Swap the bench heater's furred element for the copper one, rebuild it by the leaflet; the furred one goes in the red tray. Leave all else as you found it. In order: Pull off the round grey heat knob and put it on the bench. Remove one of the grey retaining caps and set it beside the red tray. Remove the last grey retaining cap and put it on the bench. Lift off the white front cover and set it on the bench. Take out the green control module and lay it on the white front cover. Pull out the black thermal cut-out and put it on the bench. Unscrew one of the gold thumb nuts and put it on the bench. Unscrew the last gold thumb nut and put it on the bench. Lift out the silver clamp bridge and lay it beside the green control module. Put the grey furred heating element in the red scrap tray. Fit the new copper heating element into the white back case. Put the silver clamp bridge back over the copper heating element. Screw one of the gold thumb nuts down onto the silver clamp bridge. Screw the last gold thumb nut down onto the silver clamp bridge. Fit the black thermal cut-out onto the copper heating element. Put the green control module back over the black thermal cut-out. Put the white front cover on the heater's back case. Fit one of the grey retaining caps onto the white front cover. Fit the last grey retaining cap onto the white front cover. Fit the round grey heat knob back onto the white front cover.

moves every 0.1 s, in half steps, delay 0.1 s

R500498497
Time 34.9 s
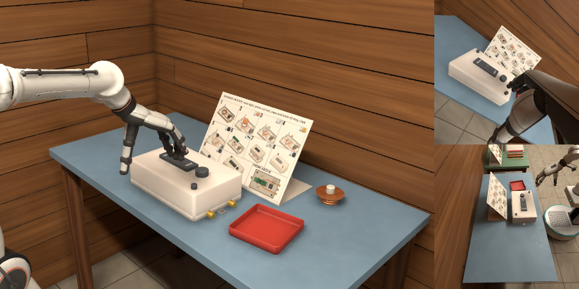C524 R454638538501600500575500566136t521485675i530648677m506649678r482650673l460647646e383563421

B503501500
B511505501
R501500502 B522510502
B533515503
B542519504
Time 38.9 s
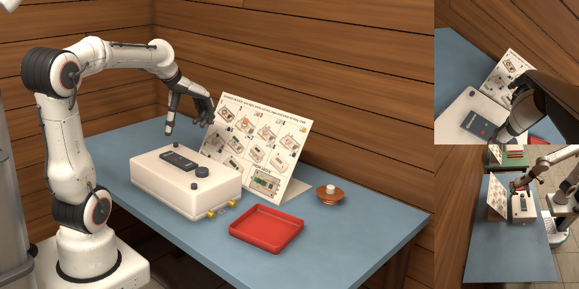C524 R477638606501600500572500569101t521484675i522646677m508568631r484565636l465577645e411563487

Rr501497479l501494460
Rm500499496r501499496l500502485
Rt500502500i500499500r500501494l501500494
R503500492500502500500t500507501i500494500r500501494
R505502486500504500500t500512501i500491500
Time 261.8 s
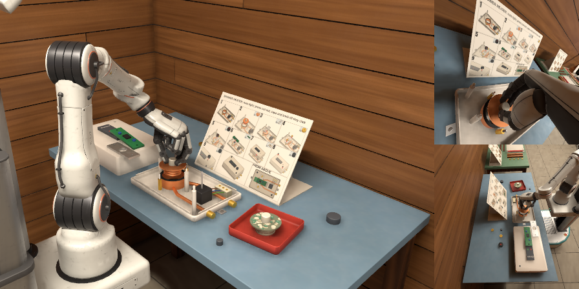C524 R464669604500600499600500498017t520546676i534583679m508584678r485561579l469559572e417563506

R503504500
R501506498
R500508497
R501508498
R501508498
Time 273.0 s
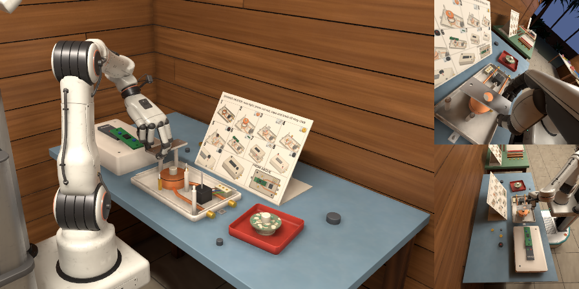C524 R451660597500600501571501430043t522534676i534599678m509599678r485560580l469560572e417565517

R520544477
R511546486
R505538494
R502528497
R501514498
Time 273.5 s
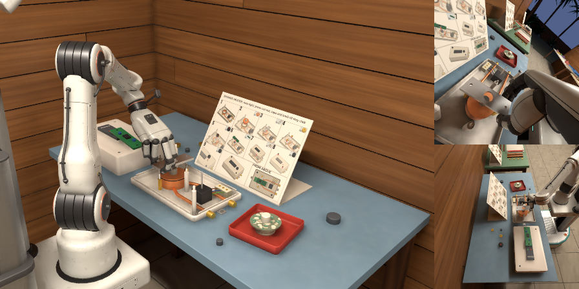C524 R454671594500600500569500428043t522534676i534599678m509599678r485560580l469560572e418566520

hold
R500498497
hold
hold
hold
R501500498
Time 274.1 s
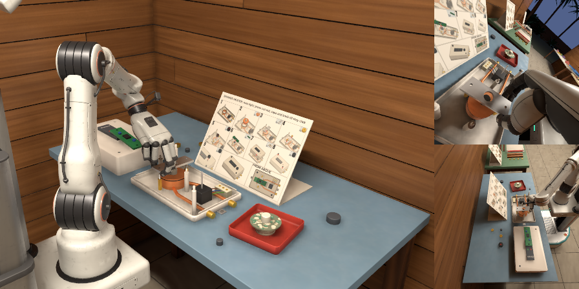C524 R454672594500600500569500428043t522534676i534599678m509599678r485560580l469560572e418566520

R504504498500500503500
R504506498
R503504500500500503500
R501502498
R501502498
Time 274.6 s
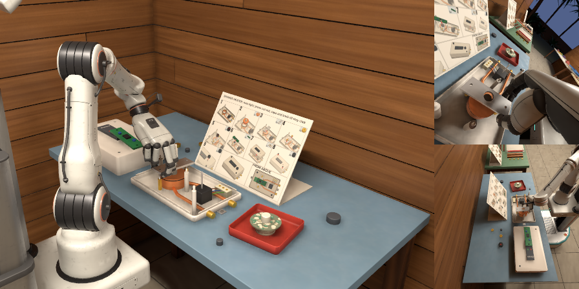C524 R454674594498600500569502428043t522534676i534599678m509599678r485560580l469560572e419566521

R498502499
R498500496
R499500494
R504500495
R504500498
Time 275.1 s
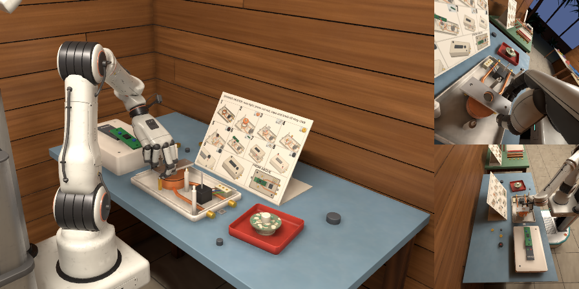C524 R454675594498600500570502428043t522534676i534599678m509599678r485560580l469560572e419566521

R503500500
R502500501
R500500500
R498500499
R500502497
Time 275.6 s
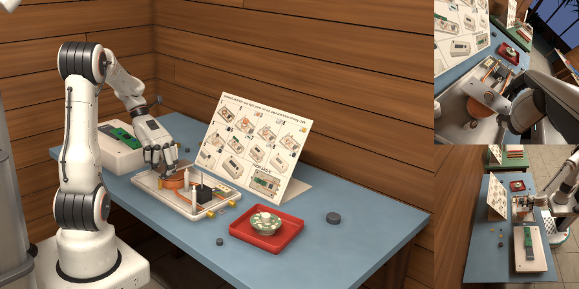C524 R454675594498600500569502428043t521534676i534599678m509599678r485560580l469560572e419566521

R501502496
hold
R502500497
R503500500
R503502500
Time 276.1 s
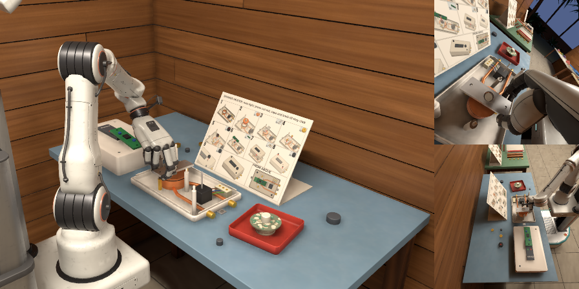C524 R454676594498600500570502428043t521534676i534599678m509599678r485560580l469560572e419566522

R501504498
R501506498
R501506498
R501508498
R501508498
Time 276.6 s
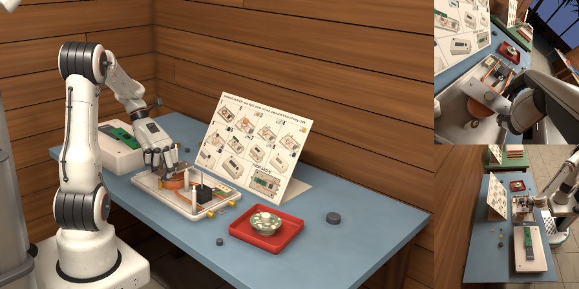C524 R454678594498600500570502428043t521534676i534599678m509599678r485560580l469560572e419567523

R501508498
R501506498
R501508498
R501508498
R501506498
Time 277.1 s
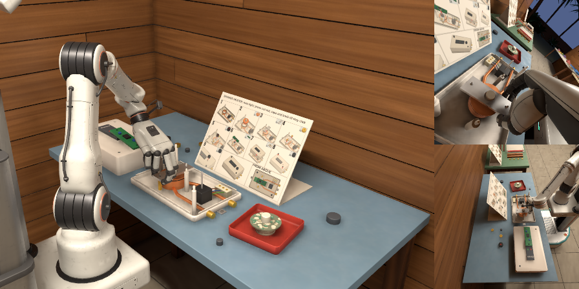C524 R454681594498600500570502428043t521534676i534599678m509599678r485560580l469560572e419567524

hold
hold
R501498498
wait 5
Rt503524494i499488497m499488496
Rt500502500i500499500m500499500
Rt500499500i500501500m500501500
Rt500499500i500502500m500501500
Rt500499500i500502500m500502500
Rt500498500i500502500m500502500
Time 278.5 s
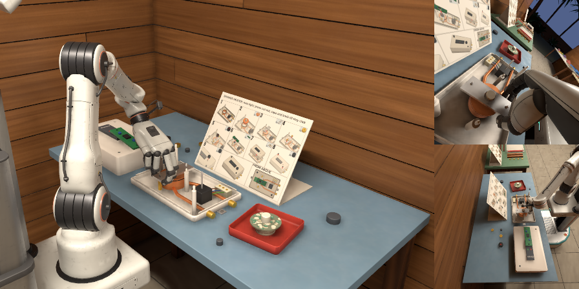C524 R454681594498600500569502428049t521531677i534602678m509601678r485560580l469560572e419567524

Rt500492500i500508500m500508500r500498503l500499502
Rt501492500i500509500r500499505l501497507
Rt501494500i500506500r500499505l501498505
Rt500499500i500501500r500499509l501498507
Ri500498500l500500504
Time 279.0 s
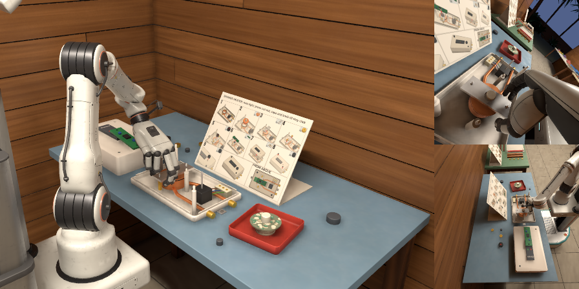C524 R454681594498600500570502428065t521523677i534610678m509609678r486558587l469557579e419567524

Rr500499507
Ri500499500r500500503l501500502
R500496497r500500502
R500484497t500505500i500495500m500494500l501499503
R501462498t500511500i500490500m500489500
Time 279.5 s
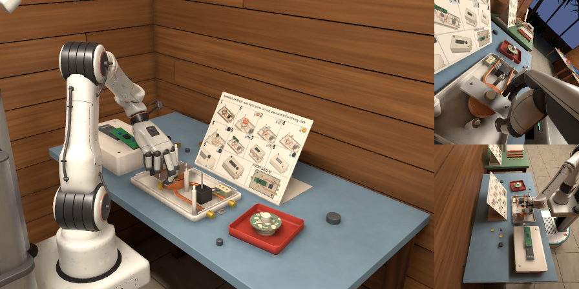C524 R454679594498600500569502428062t521525677i534607678m509608678r486557594l470556583e419567523

R502436501t500512500i500488500m500488500
R500410503t500510500i500494500m500494500
R503406522500492500500t500503500i500495500m500495500
R507428560498476499500t500503500
R510456593498462499500t501506498i499496499m499495498r500500499l501500499
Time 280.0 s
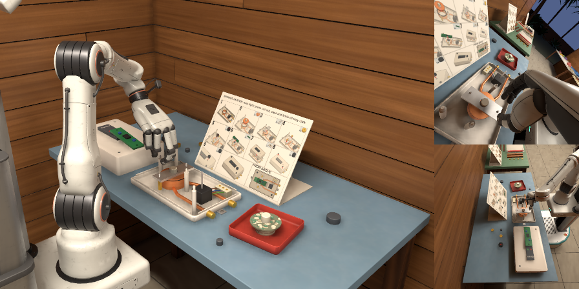C524 R455658600498600501575502434037t521537677i534595678m509595678r486557594l469556585e418566519

R511484611498456499500t500501500i500499500m500499500r500499500l501500500
R513496618501454498500t500506499i500497500m500497499r500500499l501500499
R512502620504454498500t501513497i499493499m500493498r500500496l500500496
R512500620504450498500t500498500i500501500m500501500r500500501l500499500
R512502620504446498500r500500501
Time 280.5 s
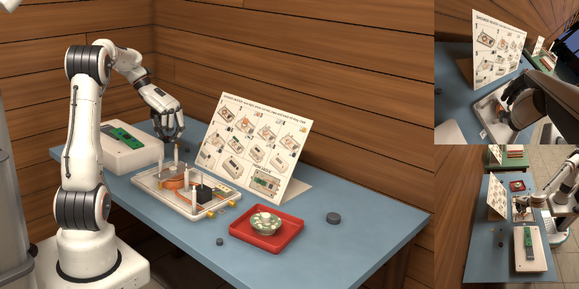C524 R458657632499600498596500472020t522548674i533589677m509589676r486557591l470556582e419572537

R512510617506450499500t499490502i501505501l500500502
R512520617507456500500l500500501
R511534614507460500500
R512550607506462499500
R511560598506462499500
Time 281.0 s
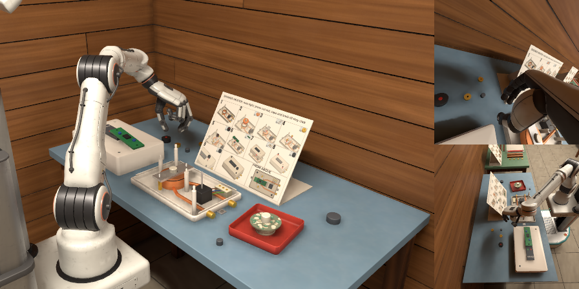C524 R461664663500600497599500512035t521538676i534594678m509594677r486557593l469555585e421584554

R510564590507462500500
R506558575507468500500
R506554562507474500500
R503546545507480500500
R503538525
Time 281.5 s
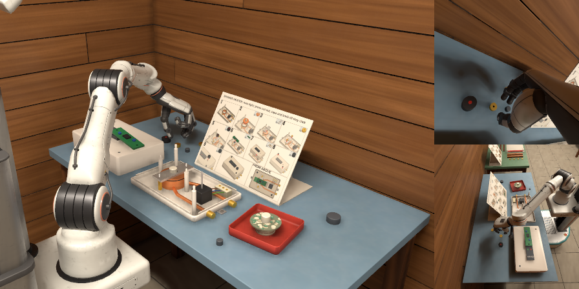C524 R463680683500600498592501539035t521538676i534594678m509594677r486557593l469555585e424595565

R502526514
R501512506
hold
hold
hold
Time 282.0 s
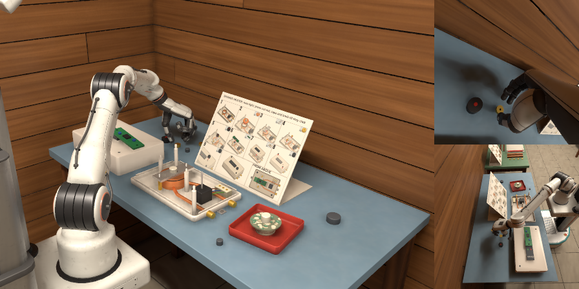C524 R463684685500600500592500540035t521538676i534594678m509594677r486557593l469555585e424597566

R498500496
R495502496
R492502497500498500500
R494506498
R498508499
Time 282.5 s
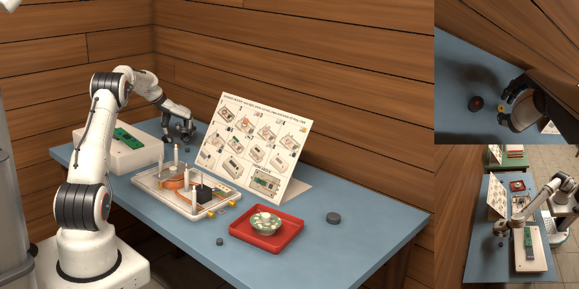C524 R462685685500600500592500540035t521538676i534594678m509594677r486557593l469555585e423597566

R500510497
R500506497
R500506497
R500508497
R501508496
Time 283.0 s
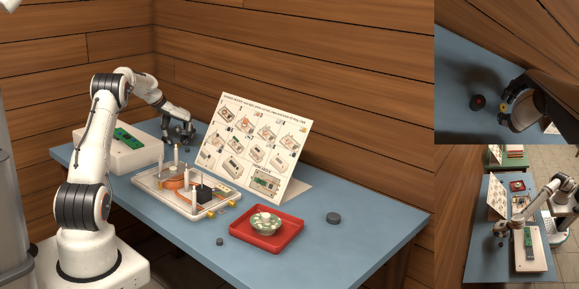C524 R462688685500600500592500540035t521538676i534594678m509594677r486557593l469555585e424598567

R502506497
R501506498
R500508497
R500508497
R500498497
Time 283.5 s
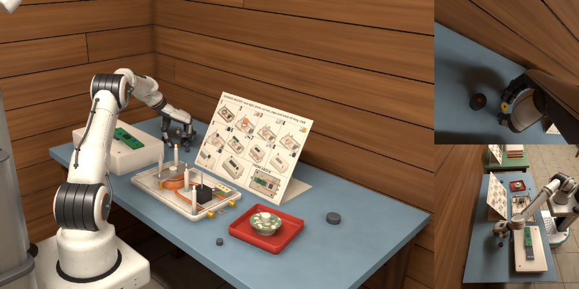C524 R462690685500600501591500540034t521538676i534594678m509594677r486557593l469555585e424598567

hold
hold
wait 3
Rt500504500i500495500m500496500
hold
Rt500504500i500495500m500496500
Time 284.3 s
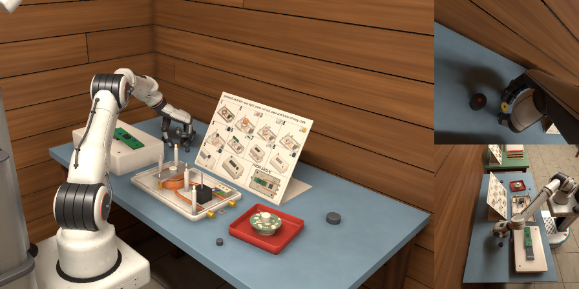C524 R462689685500600500592500540029t521541676i534591678m509591678r486557593l469555585e424598567

Rt500503500i500495500m500496500
Rt500503500i500495500m500496500
Ri500494500m500496501
Rt500503500i500494499m500496500
Rt500503501i500494500m500495500
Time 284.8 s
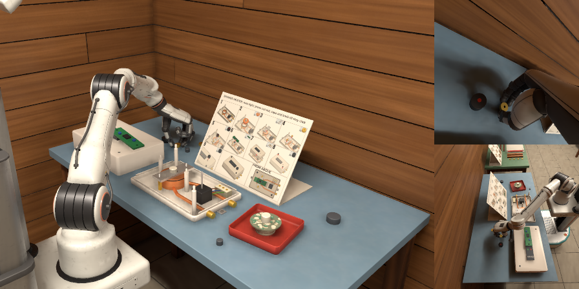C524 R462689685500600500592500540019t521545676i534584678m509586678r486557593l469555585e424598567

Rt500499500i500499499m500499499
Rt500505499i499497499m500497499r500500499l501501499
Rt501512496i498495498m499495497r500500496l501501496
Rt502517495i498492498m499492497
Rr500500496l501501496
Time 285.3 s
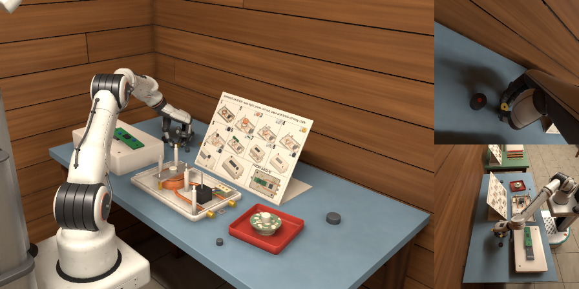C524 R462689685500600500592500540015t521547676i533583678m508584677r486557590l470556581e424598567

R500498497t501516495i499491497m500492497r500500496l501501496
Rr500501496
Rr500501496l500501497
Rr500501496l500501497
hold
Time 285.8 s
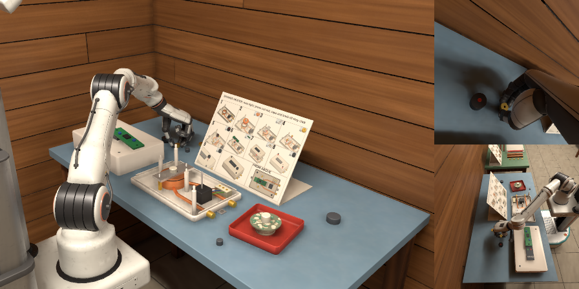C524 R462690685500600500592500540014t521547676i534582678m509583678r486558584l470558576e424598567

Rr500501496l500501497
hold
hold
R500492497r499502498l500501499
R501484496
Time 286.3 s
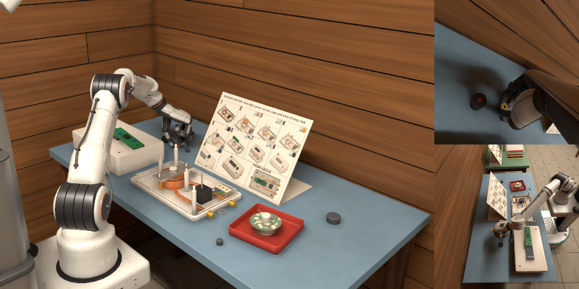C524 R462689685500600500592500540014t521547676i534582678m509584678r486559580l469559573e424598567

R501468488
R504452475
R510438450500494500500
R514430425500490500500
R516424409500488500500
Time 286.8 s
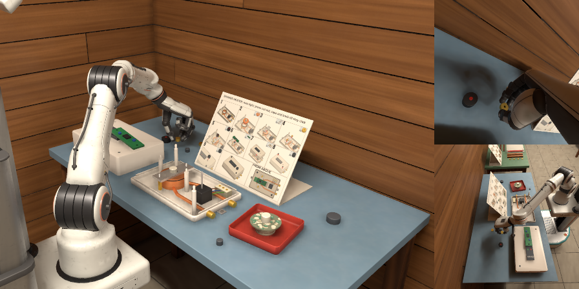C524 R464676675500600501590499544014t521547676i534582678m509584678r486560580l469560573e424586556

R515426404499488502500
R518430400497488500500
R516434399497488500500
R519446392497488500500
R520464387497488500500
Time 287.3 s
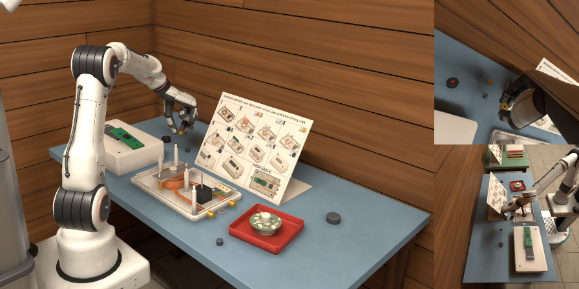C524 R469659648501600501584499555014t521547676i534582678m509584678r486560580l469560573e423568527

R520482385499488502500
R521494383499486502500
R521512390497486500500
R517528405497488500500
R512546434496492502500
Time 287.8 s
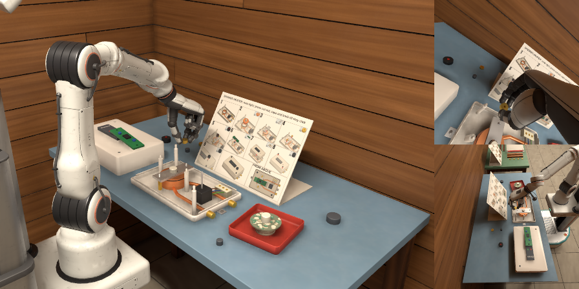C524 R474660619501600501576499565014t521547676i534582678m509584678r486560580l469560573e418563501

R508554463
R502550484
R500538493
R500520497
hold
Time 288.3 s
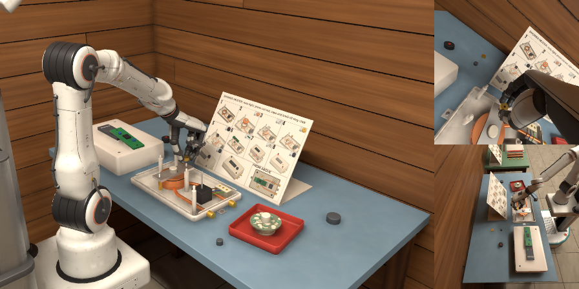C524 R475671614500600500575500566014t521547676i534582678m509584678r486560580l469560573e418563502

hold
hold
R500500500
R502502501501500498500
R503506500
R501506498
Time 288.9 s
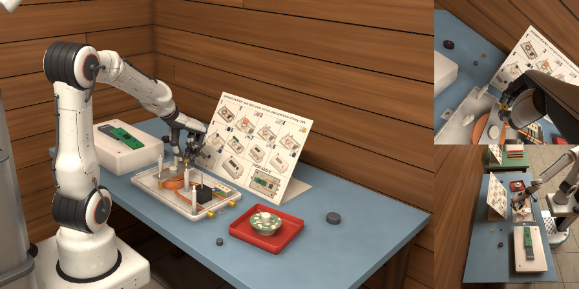C524 R475672614500600500575500566014t521547676i534582678m509584678r486560580l469560573e418563502

R501508498
R501508498
R500508497
R500508497
R500508497
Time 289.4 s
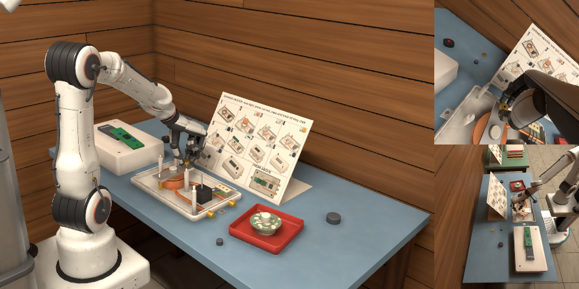C524 R475675614500600500575500566014t521547676i534582678m509584678r486560580l469560573e419563503

R501508498
R501508498
R500498497
hold
Rt503516495r500501499
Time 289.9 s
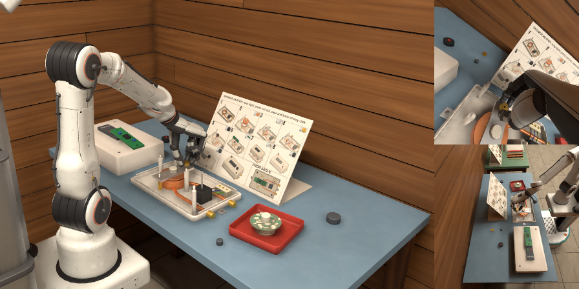C524 R475676614501600500575499566014t522547676i534581678m509583678r486561579l469560572e419563504

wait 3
R500500500500526500500
R501500498500554500500
R501498498500562500500
R501500498500570500500
R501500498498584499500
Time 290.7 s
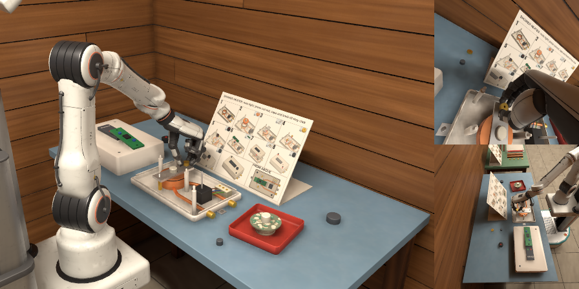C524 R475675614500600501594500533014t522547676i534581678m509583678r486561579l469560572e420564511

R500500500497592500500
R502500501497598500500
R503500500497600500500
R503500500497604500500
R503500500499608502500
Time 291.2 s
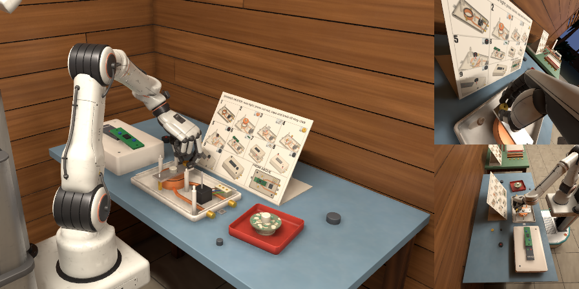C524 R475676614501600501584500446014t522547676i534581678m509583678r486561579l469560572e425573536

R503500500499610502500
R503500500499608502500
R503500500500610503500
R503500500500610503500
R503500500500608503500
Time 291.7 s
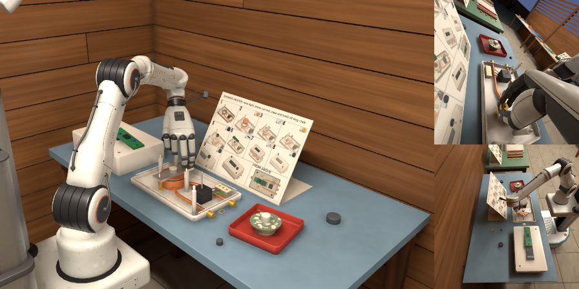C524 R475676614502600500495500400014t521547676i534581678m509584678r486561579l469560572e438587554

R503500500503606502500t502511497i498494498m500495498
R503500500503598502500t500503499i499498499m500498499
R503500500503590502500t500499500i500500499m500500499
R503498500503536502500t500498500i500501500m500501500
R501496498503462502500t500497500i500501500m500501500
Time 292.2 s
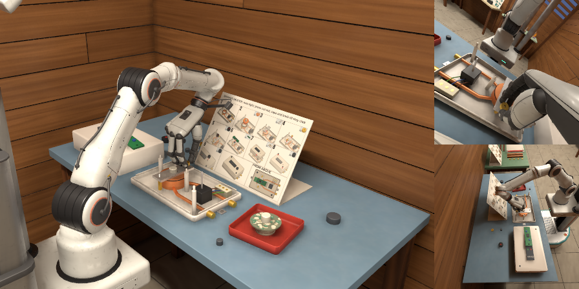C524 R476676614501600499419500441017t521547675i535584678m509586678r486561579l469560572e448590552

R498496499503416502500t500497500i500501500m500501500
R500496500503400500500t500494501i500507500m500507500r500499502l500499502
R501496498501392498500i499509500m500508500r500499505l501497504
R500494497498388499500t500497501i499509500r500498505l501497508
R497494498497388498500i499503500m500502500r500498509l501499504
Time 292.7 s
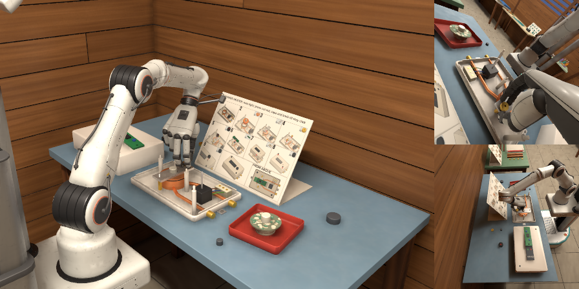C524 R476676614500600502489502401031t521541676i534592678m509593678r486559583l469558575e437586552

R497494498498392496500m500499500r500499506l500500502
R498496496500392497500i500498500r500500505l500500502
R500496497501392498500r500500503
R497496498501390498500r500500503l501500502
R497496498501394498500r500500503l501500502
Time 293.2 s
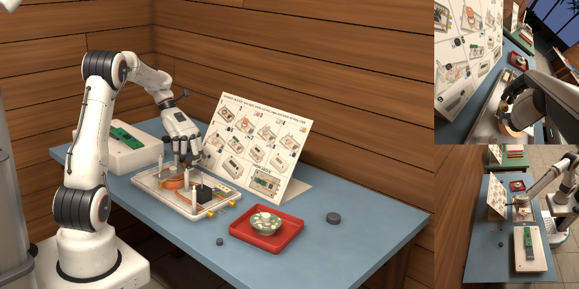C524 R476675614499600501580501440032t521540677i534593678m509593678r486558591l469557581e424571533

R495496496501396498500r500499502l501500502
R496498495501400498500l500500502
R498498496503406500500t500502500i500498500m500498500l500499502
R498498496503416500500t500505500i500495500m500495500
R498498496503430500500m500495500l501499501
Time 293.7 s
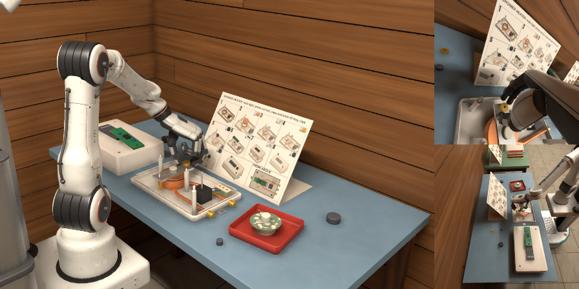C524 R475676614500600499595501530030t521541677i534592678m509592678r486557594l469556584e420564510

R500500497503436500500t500505500i500495500m500495500
R501498498504452501500t500504500i500495500m500495500
R502496497504478501500t500499500i500495500m500495500
Rt500499500i500495500m500498500
Ri500495500m500500499
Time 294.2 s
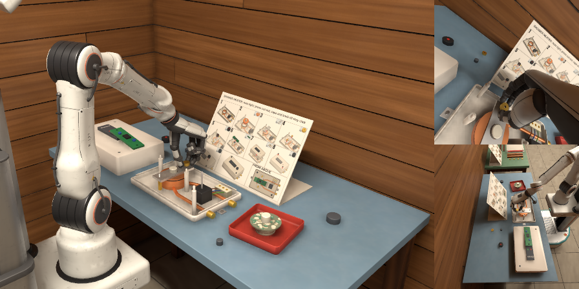C524 R475676614500600500575500566019t521545677i534584678m509585679r486557594l470555584e419563504

R500498497501514498500t500505499i499498499m500497499
R500500497500540500500t501511497i499496498m500494498r500501497l500500497
R500500497500558500500t501517495i498494497m500492497r500500496l501500496
R501498498498564499500t502518495i498491497m500492497r500500496
R500498500498576499500r500500496l501501496
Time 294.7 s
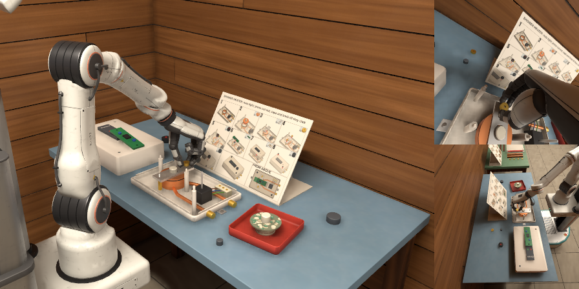C524 R475676614500600501592500539015t521547676i534583678m509583678r486557591l470556581e420564510

R502498501498586499500m499492497r500500496
R503498500498594499500r500500496l501501497
R503498500497600500500r500501496l500501497
R503498500499604502500
R503498500499606502500r499501496l500501497
